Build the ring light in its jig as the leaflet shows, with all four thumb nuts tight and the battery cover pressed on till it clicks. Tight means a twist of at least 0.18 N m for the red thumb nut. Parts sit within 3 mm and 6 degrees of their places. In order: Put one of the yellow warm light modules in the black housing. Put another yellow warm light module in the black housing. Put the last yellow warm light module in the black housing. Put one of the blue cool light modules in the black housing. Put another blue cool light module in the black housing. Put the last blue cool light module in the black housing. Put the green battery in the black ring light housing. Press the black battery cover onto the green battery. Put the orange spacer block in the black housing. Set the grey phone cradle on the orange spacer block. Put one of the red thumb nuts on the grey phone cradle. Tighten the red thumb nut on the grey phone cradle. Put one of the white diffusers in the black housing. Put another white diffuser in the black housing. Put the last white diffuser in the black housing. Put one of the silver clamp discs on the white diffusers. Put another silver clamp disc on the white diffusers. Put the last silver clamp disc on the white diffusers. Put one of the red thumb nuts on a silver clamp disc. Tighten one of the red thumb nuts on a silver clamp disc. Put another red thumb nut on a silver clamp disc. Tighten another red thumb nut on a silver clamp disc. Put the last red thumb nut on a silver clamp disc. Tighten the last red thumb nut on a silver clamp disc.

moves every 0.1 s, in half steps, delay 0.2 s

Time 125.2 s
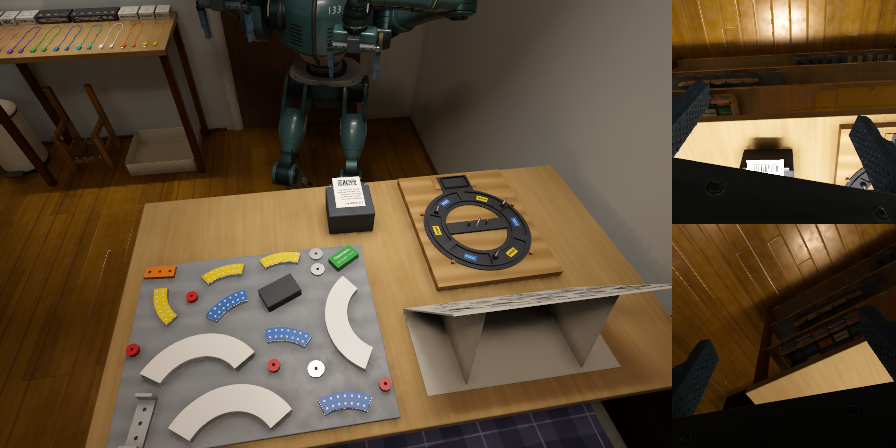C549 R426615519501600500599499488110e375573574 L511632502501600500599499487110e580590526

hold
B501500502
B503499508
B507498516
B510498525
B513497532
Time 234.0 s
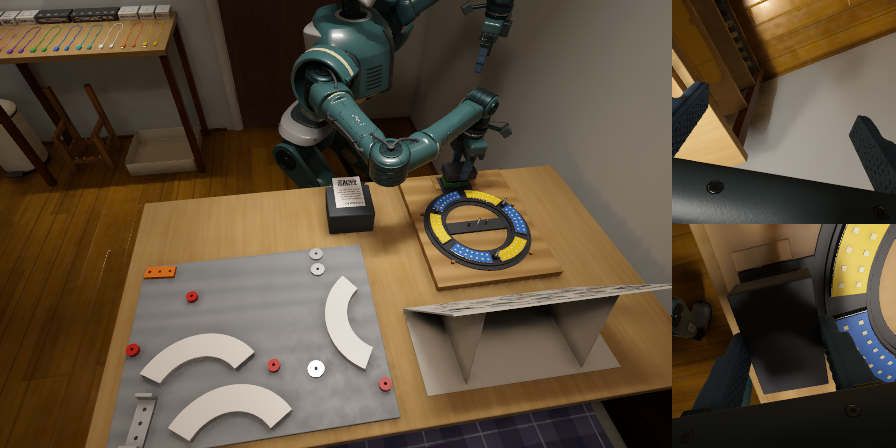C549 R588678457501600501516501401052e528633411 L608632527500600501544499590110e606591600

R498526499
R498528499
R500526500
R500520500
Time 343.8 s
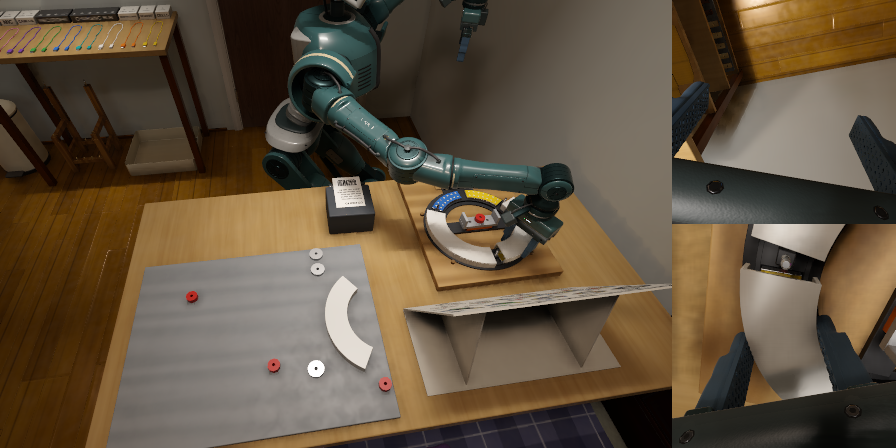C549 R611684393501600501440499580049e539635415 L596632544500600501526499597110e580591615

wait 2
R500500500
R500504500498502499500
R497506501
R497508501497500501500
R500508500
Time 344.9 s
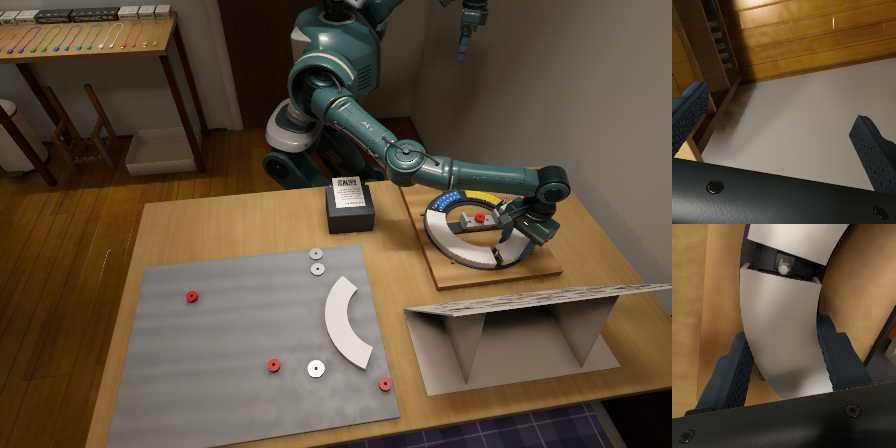C549 R610687393501600500441501581049e538636415 L596632544500600501526499597110e580591615

R502504501501500498500
R500504500
R500504500500500500500
R500504500
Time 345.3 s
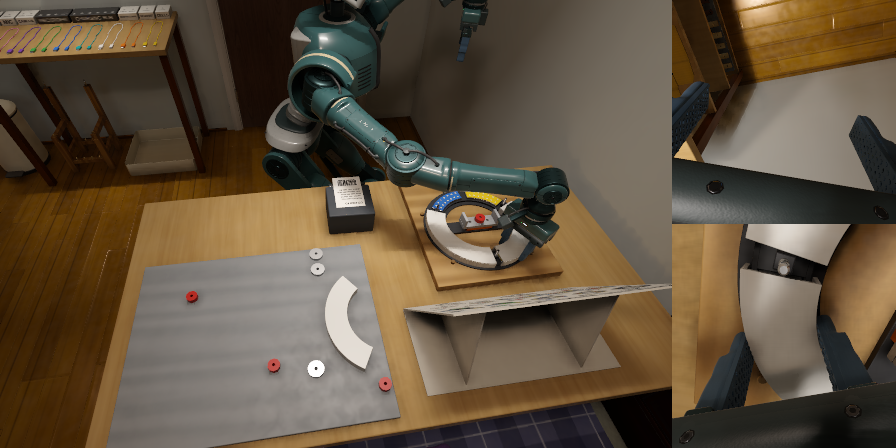C549 R611688394501600500441500581049e538637415 L596632544500600501526499597110e580591615

R500502500500500500500
R500502500
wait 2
R500502500500500500519
hold
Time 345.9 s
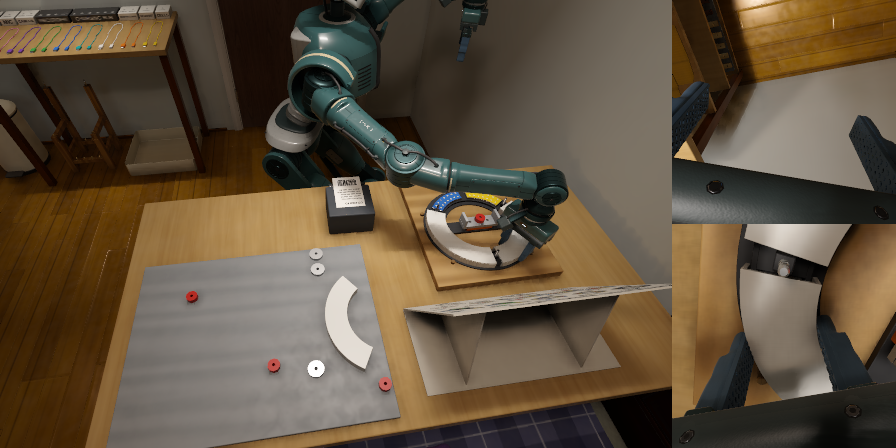C549 R610688394502600501441500581049e538637415 L596632544500600501526499597110e580591615

hold
hold
hold
hold
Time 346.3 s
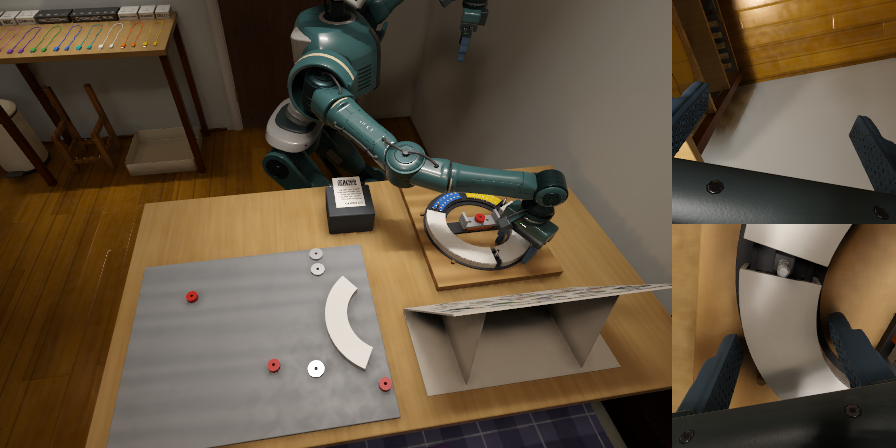C549 R610688394501600501441500581068e538637415 L596632544500600501526499597110e580591615

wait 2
R500496500
R500488500
R500470500
R500446500
R498438499499496502500
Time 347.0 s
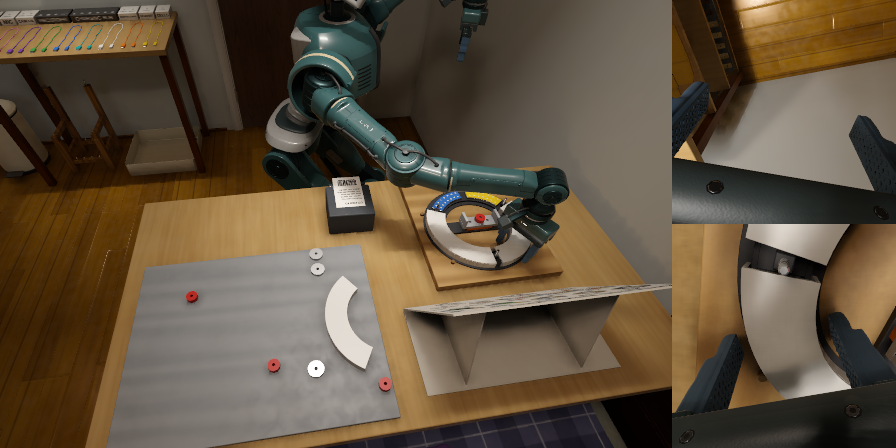C549 R610686394501600501441500581068e538637415 L596632544500600501526499597110e580591615

R494448499499490502500
R482468496502476501500
R466486491502454501500
R446498488502434501500
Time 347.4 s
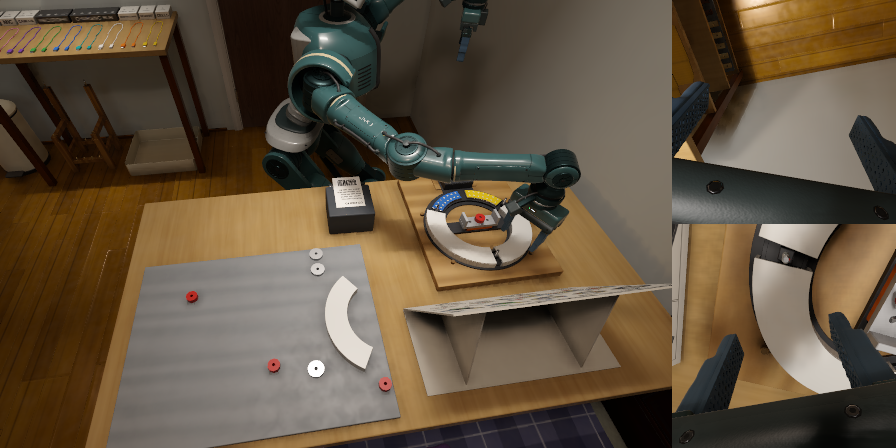C549 R610675393501600501436500577068e538632414 L596632544500600501526499597110e580591615

R428502483501416503500
R415500478501406503500
R406500477502402501500
R403500477502404501500
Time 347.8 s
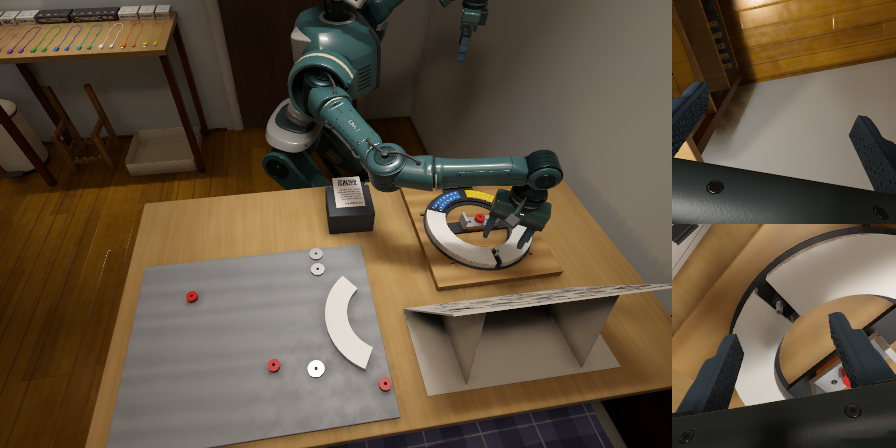C549 R596674390500600501405500532068e527633406 L596632544500600501526499597110e580591615

R403500477502404504500
R406500477502404504500
R406498477502404501500
R404498476502402501500
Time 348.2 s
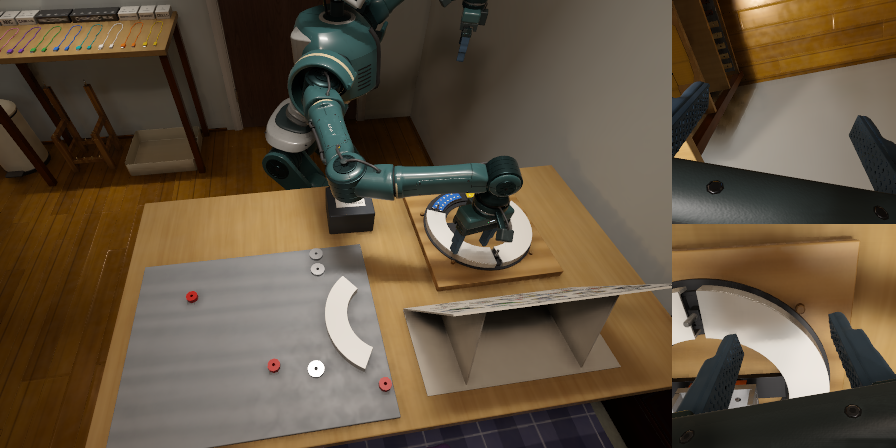C549 R575673385499600500409499459068e505633398 L596632544500600501526499597110e580591615

R406500477502402501500
R406500477502402501500
R404498476502404501500
R406500477502404501500
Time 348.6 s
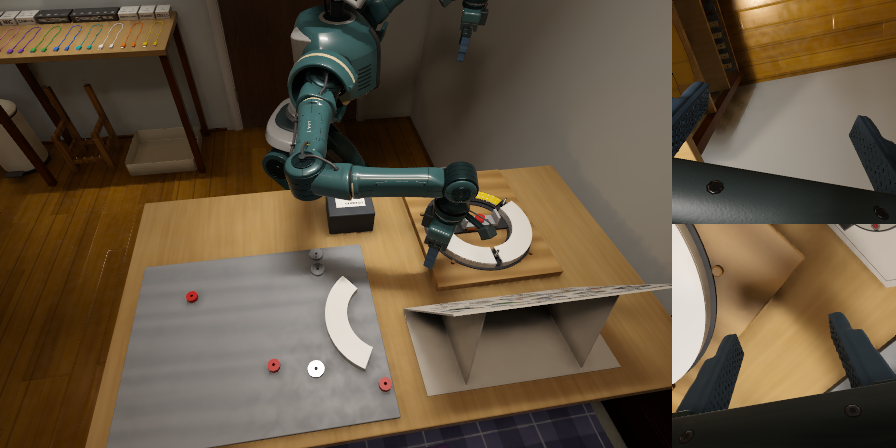C549 R554673379499600498461498408068e484630396 L596632544500600501526499597110e580591615

R406500477503404502500
R406498477503404502500e422478527
R405500479502404501500e427484530
R408500478503406499500e432482533
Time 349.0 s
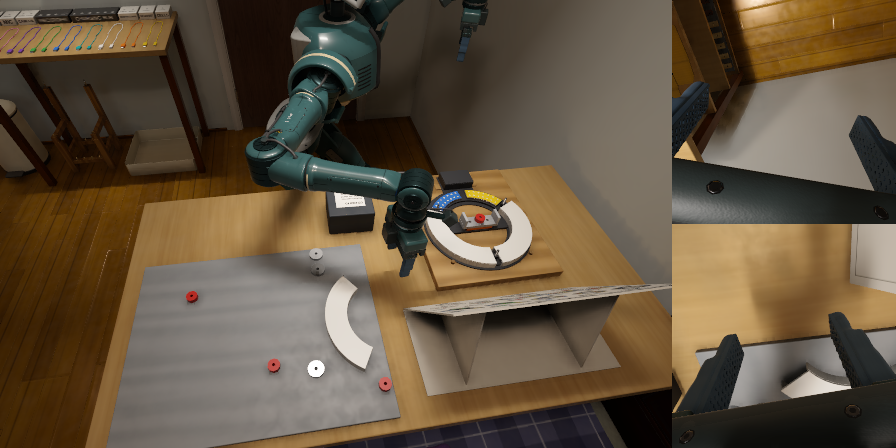C549 R533673373500600498533499406068e464624400 L596632544500600501526499597110e580591615

R414500479503412499500e442484532
R428500483502428501500
R442498487502450501500
R463500491500472500500
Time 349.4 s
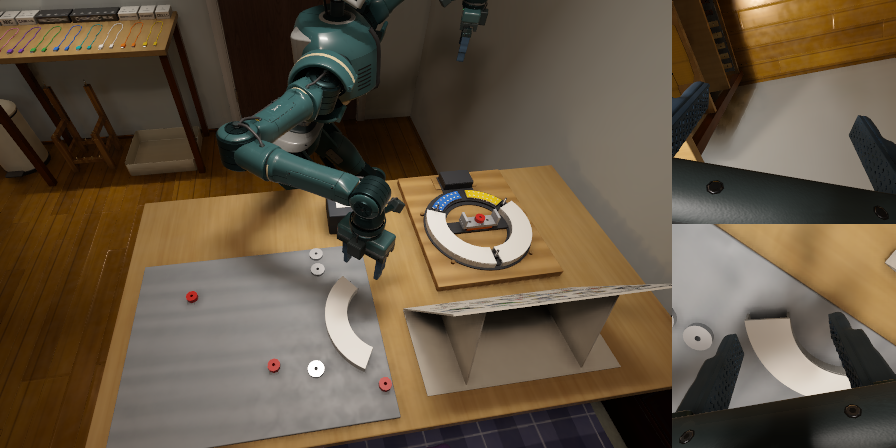C549 R513673369501600499585499448068e449620407 L596632544500600501526499597110e580591615

R482500496500488500500
R492500497
hold
R500500500
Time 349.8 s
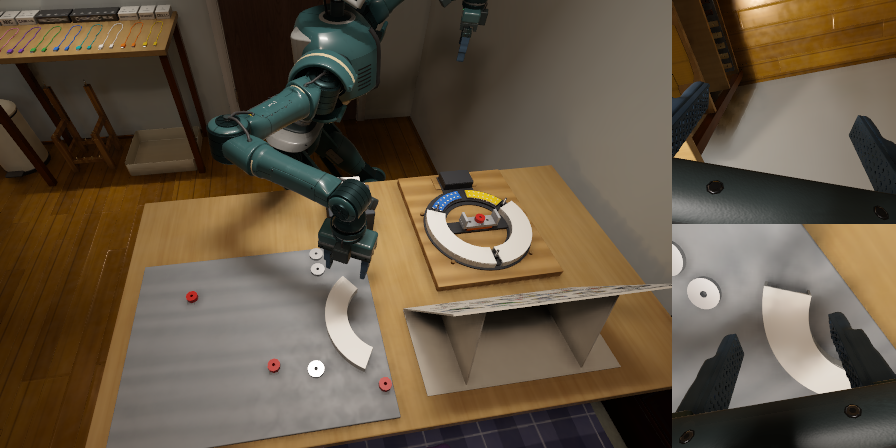C549 R506672367501600499594499465068e444619411 L596632544500600501526499597110e580591615

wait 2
R501504498499500502494
R499512494
R491528480500500500500
R485542467
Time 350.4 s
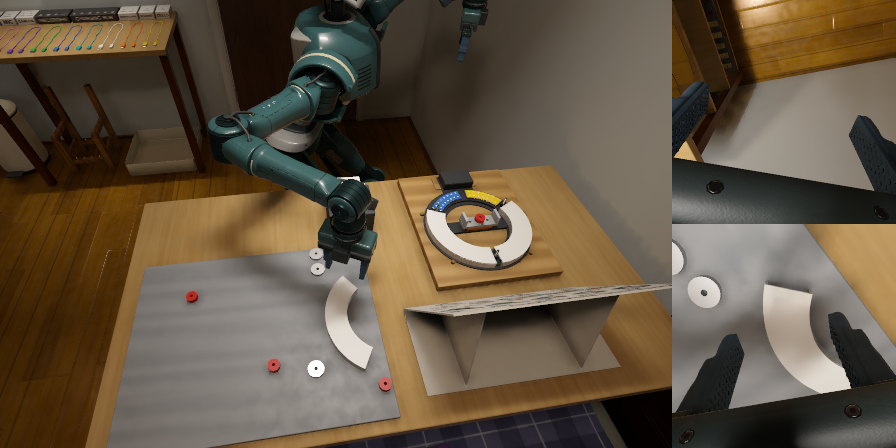C549 R506673367501600499594499465063e444619411 L596632544500600501526499597110e580591615

R487550468
R490550478
R494550487500500500500
R498546496
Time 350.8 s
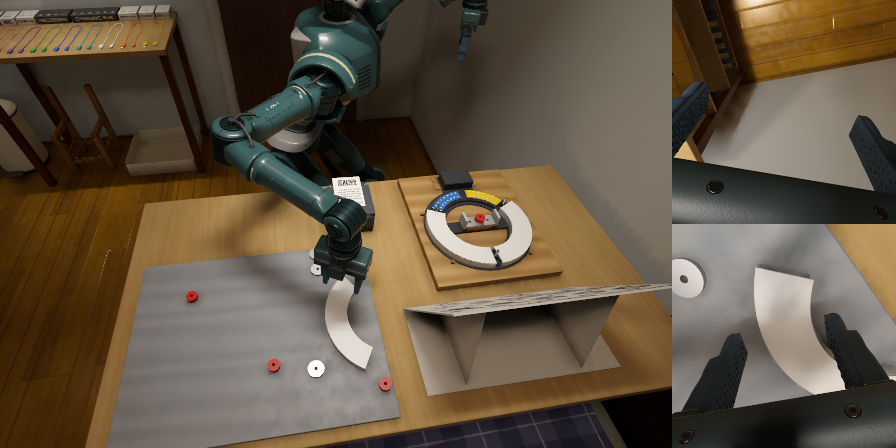C549 R504681361501600499594499465062e446619410 L596632544500600501526499597110e580591615

R500532500
R500516500
hold
hold
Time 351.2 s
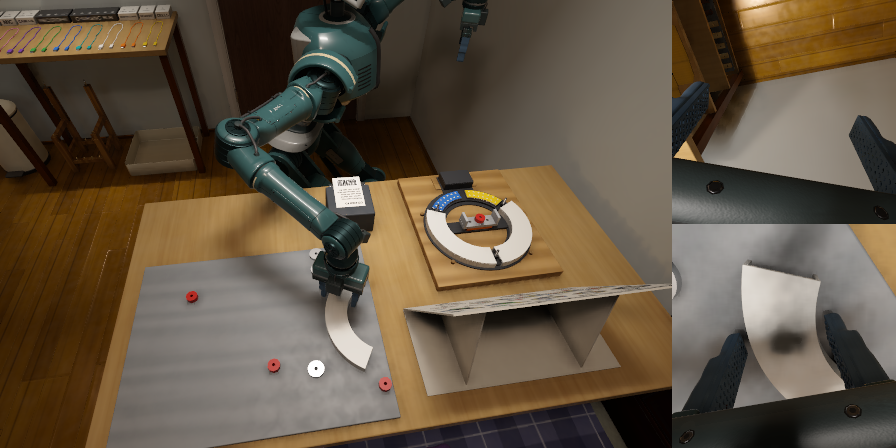C549 R503691359501600499594499465062e447620409 L596632544500600501526499597110e580591615

hold
R500500500500500500460
R500500500500500500460
R500500500500500500460
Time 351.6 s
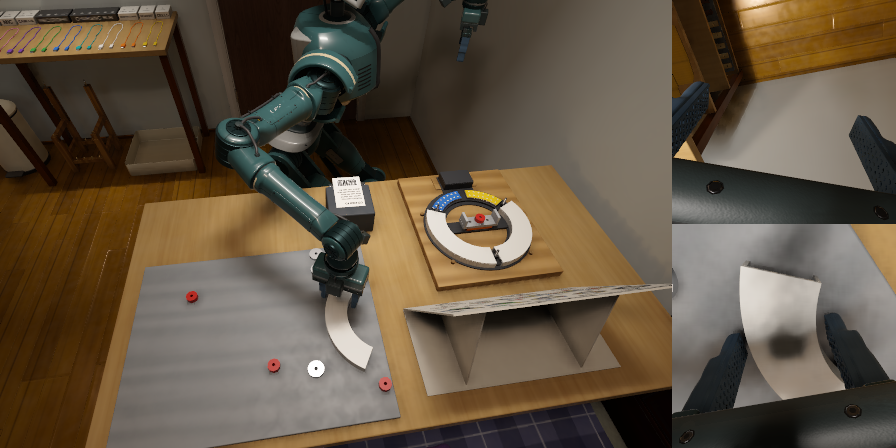C549 R503691359501600499594499465060e447620409 L596632544500600501526499597110e580591615

R500500500500500500490
R500500500500500500490
R500500500500500500490
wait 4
R500496500
R500488500
R502468501
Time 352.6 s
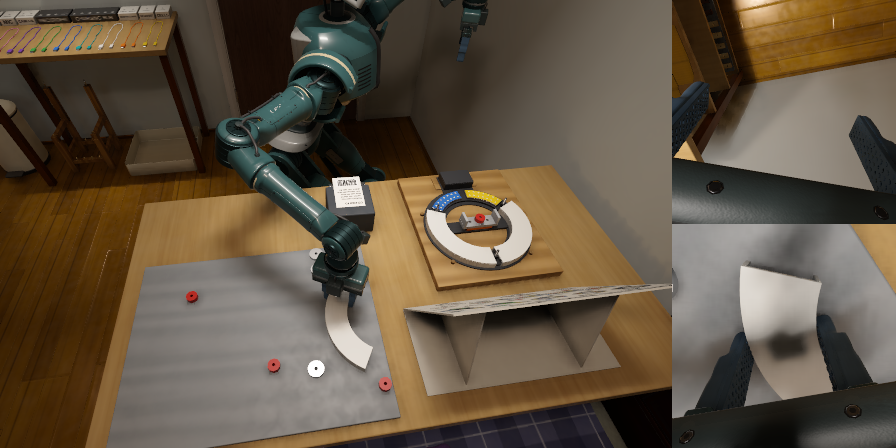C549 R503691359501600499594499465049e447620409 L596632544500600501526499597110e580591615

R503442502500502500500e492502505
R514426511500508500500e492504505
R531426526500516500500
R554446543502526501500
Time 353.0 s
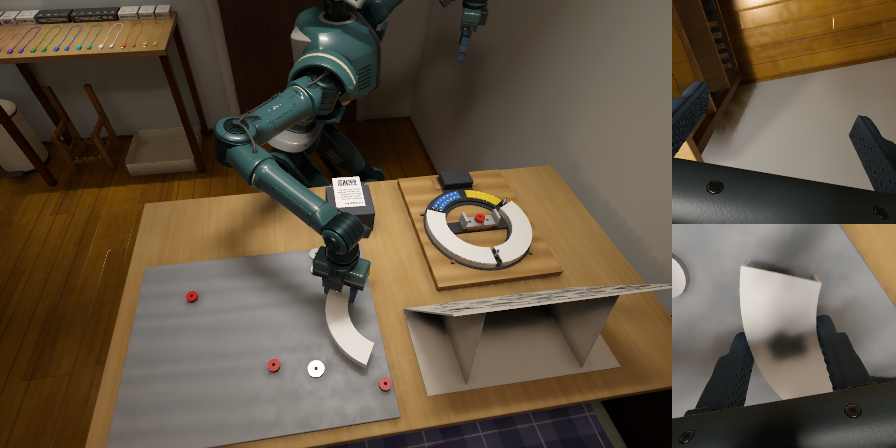C549 R503684360501600499593499465049e446619409 L596632544500600501526499597110e580591615

R575470558502536501500
R590488568499540502500
R597496575499544502500
R599500576500546500500
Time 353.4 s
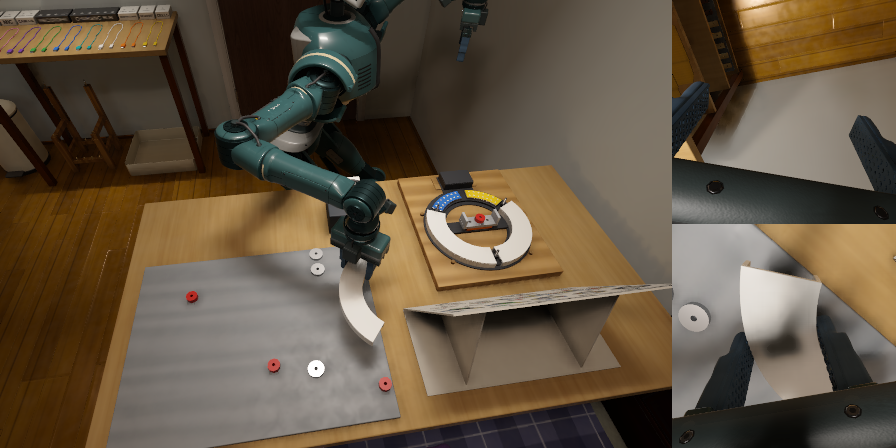C549 R514672369500600500585500447049e449620407 L596632544500600501526499597110e580591615

R597500575501548498500
R599500576501548498500
R596500576500546500500
R597500575500546500500
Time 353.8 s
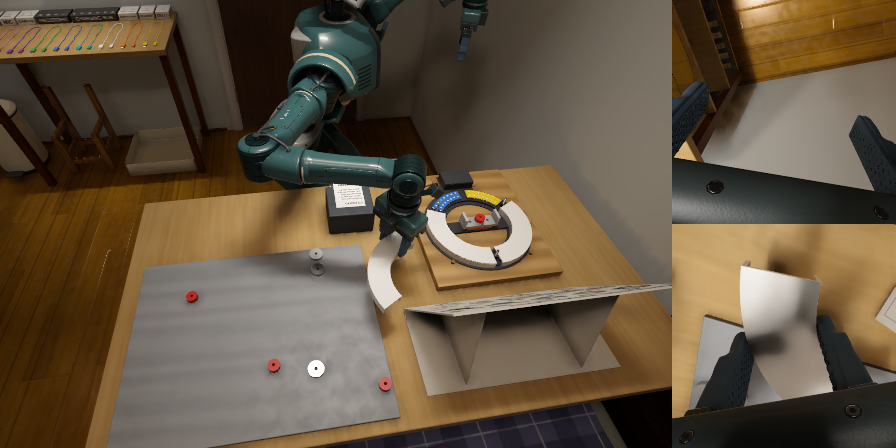C549 R536672386500600500562500421049e462623401 L596632544500600501526499597110e580591615

R599500576498548499500
R599500576499548497500e607522494
R599498576499546497500
R596498574498546499500
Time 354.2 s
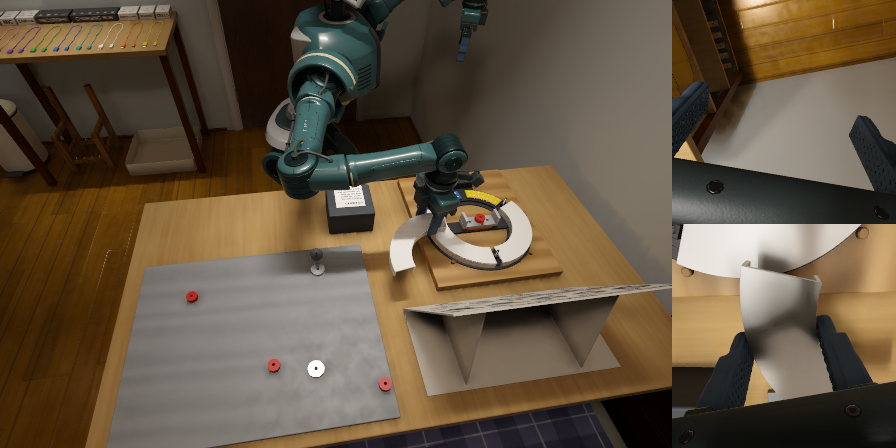C549 R557672403499600501530501405049e483630397 L596632544500600501526499597110e580591615

R596500574500546500500
R598500577501546498500
R597500575499546497500
R592500571498540499500
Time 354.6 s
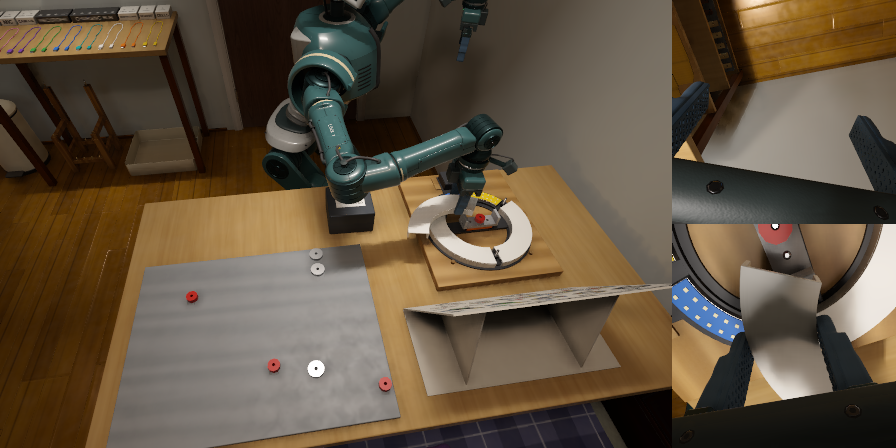C549 R579672420500600502495502400049e508634399 L596632544500600501526499597110e580591615

R584500566498532499500
R565502550499520497500
R540506530499510497500
R521514515
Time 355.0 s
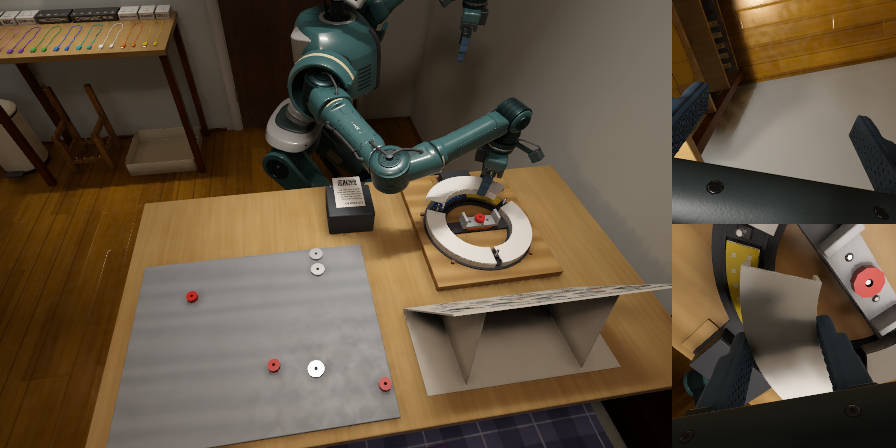C549 R599672436500600501466501406049e531635409 L596632544500600501526499597110e580591615

R508518505
R500514500
R498506499
hold
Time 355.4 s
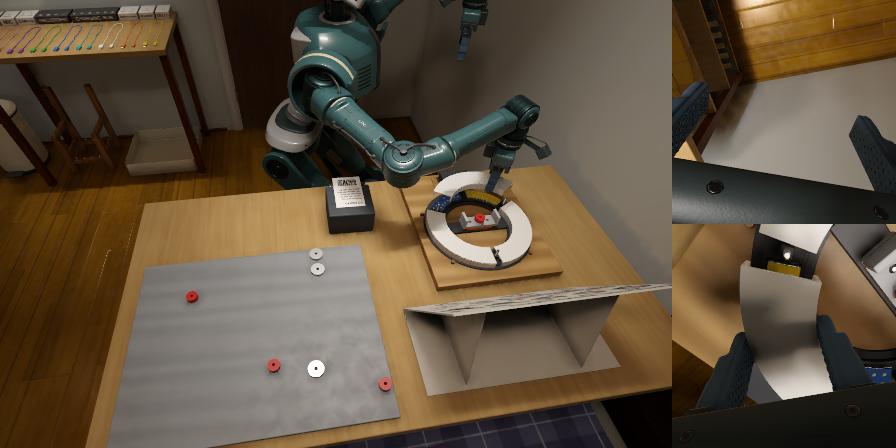C549 R605674441501600501461501408049e536636413 L596632544500600501526499597110e580591615

hold
R500504500
R498508499
R498518499
R498526499
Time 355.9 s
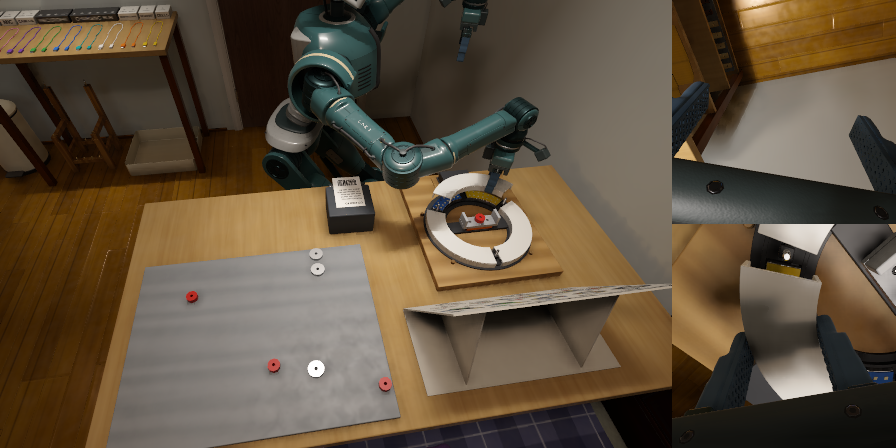C549 R605675441501600501461502408049e536637413 L596632544500600501526499597110e580591615

R498530499
R501528498502502501500
R501522498
R500512500
